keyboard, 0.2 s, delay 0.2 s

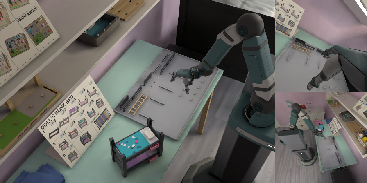R 218 1257 1149, -8 100 -4, -60 -2 80, 96, tips 15 -12 123, 24 106 124, 6 106 125. Base. Camera 1508, -1 75 66, 100 1 0

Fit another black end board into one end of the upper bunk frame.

> a21 f18 w31 i2 q2 l2 x19 thumb 0 16 1 index 0 -15 1 middle 0 -12 0
